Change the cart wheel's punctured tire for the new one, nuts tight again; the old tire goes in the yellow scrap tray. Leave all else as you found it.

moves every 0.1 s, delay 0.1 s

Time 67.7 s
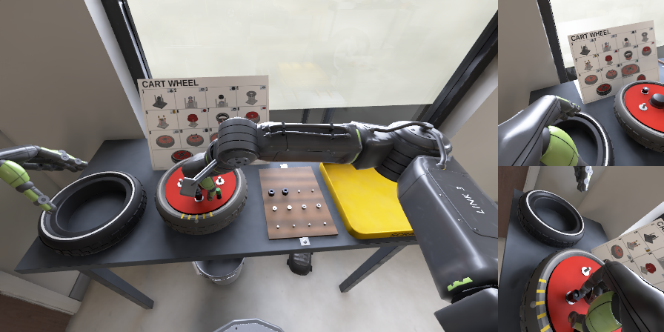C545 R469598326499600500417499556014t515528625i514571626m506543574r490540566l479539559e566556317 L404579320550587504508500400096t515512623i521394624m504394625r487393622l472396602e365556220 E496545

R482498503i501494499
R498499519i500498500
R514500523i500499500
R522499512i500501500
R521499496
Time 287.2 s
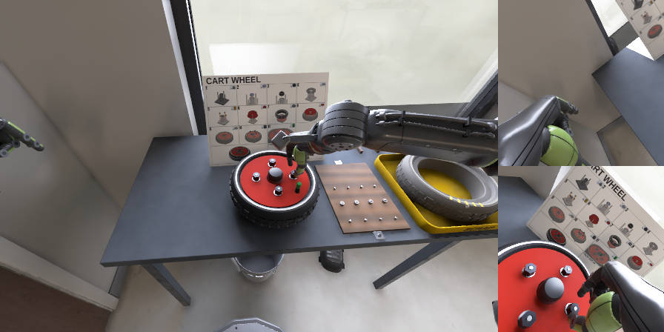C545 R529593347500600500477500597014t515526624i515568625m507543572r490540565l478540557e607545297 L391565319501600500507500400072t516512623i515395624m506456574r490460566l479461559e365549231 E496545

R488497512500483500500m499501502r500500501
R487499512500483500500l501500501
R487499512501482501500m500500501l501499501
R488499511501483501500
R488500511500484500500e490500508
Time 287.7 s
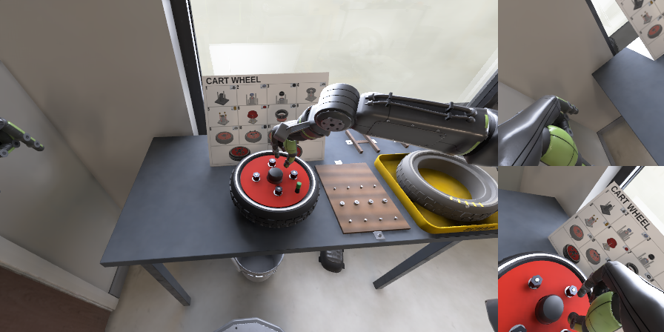C545 R521592353500600500447500585014t515526624i515568625m506544574r490540566l479539559e604545300 L391565319501600500507500400072t516512623i515395624m506456574r490460566l479461559e365549231 E496545

R490505508500486500500e491501507
R494512505500491500500
R498516502500496500500
R500513500
R501507499
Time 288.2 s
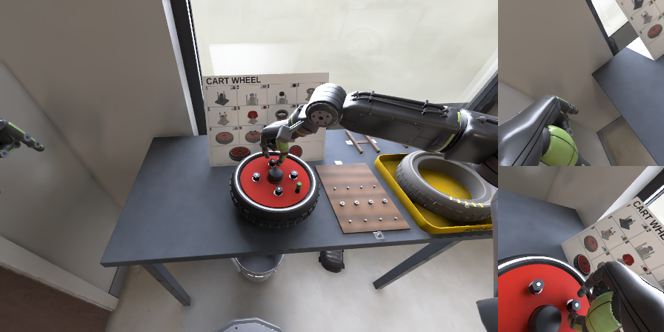C545 R517598358500600500431500572014t515526624i515568625m507543574r490540566l479539560e600548303 L391566319501600500507500400072t516512623i515395624m506456574r490460566l479461559e365550231 E496545

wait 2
R501499499
hold
Rt500501500
R501499500500499501500t501509498i501492498m500500499r500500499l500500499
Rt500505500i500494500m499500500r500500501
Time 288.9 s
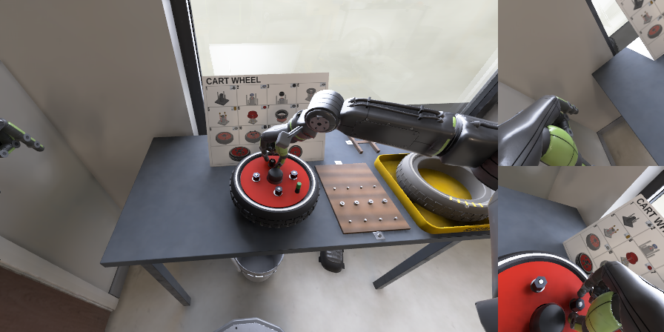C545 R517599358500600500430500572011t515529624i515566625m507543574r490540566l479539560e600549303 L391566319501600500507500400072t516512623i515395624m506456574r490460566l479461559e365550231 E496545

Rt500504500i500494500r500500501
Rt500496501i500499501m500500501
Ri501496500l500500501
Rt500507498i501493498m500500499r500500499l500501500
Rt502520494i503483494m500500497r500500497l500501498
R502499499t503529489i505475488l501500497
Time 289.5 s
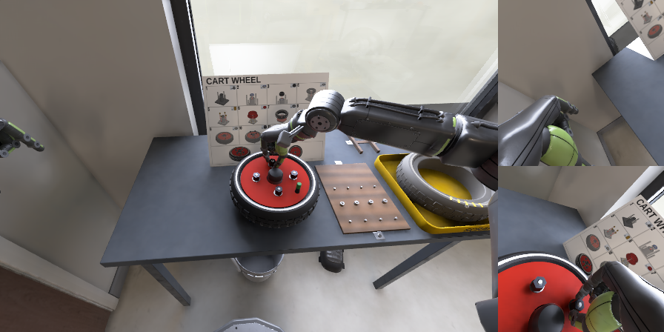C545 R517599358499600500430500572005t515532624i516560625m506543574r490540566l479539559e600549303 L391566319501600500507500400072t516512623i515395624m506456574r490460566l479461559e365550231 E496545

Rt503527489i505474488m500500497r500500497l501500497
R501499499501503500500t503527489i505473487m500500497r500500497
R501499499501513500500m500500497r500500497l500500498
R502499499500524500500m500500497r500500497l500500498
R501499499500531499500m500500497r500500497l500501498
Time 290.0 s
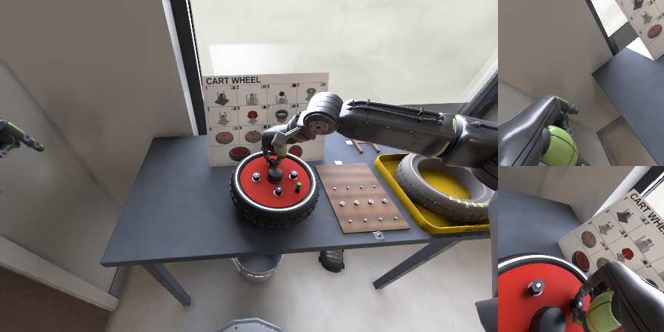C545 R517599358499600500441499580002t514534624i517559625m506544569r490540561l479539555e600549303 L391566319501600500507500400072t516512623i515395624m506456574r490460566l479461559e365550231 E496545

R501499500500531499500e486494509
R502499500501519500500t507526489m500500497r500501497l500501498
R503498500501507500500t510527489m500500497l500501498
hold
Rt511527489i503475488m500501498r499501499l500501499
